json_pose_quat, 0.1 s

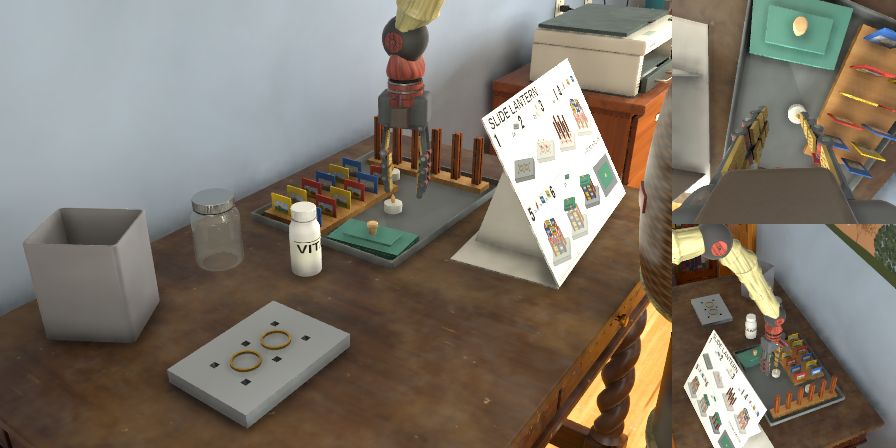R 600 -208 70, -1 0 -100, 100 -4 -1, 52. Base. Camera 350 1041 629, 27 -85 -45, -96 -28 -3
{"arm": {"position": [0.600, -0.208, 0.070], "rotation": [0.004, -0.721, -0.693, 0.003], "gripper": 0.052}, "base": [0.000, 0.000, 0.000]}

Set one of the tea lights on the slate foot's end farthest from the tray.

{"arm": {"position": [0.613, -0.212, 0.070], "rotation": [0.001, -0.668, -0.744, 0.001]}}
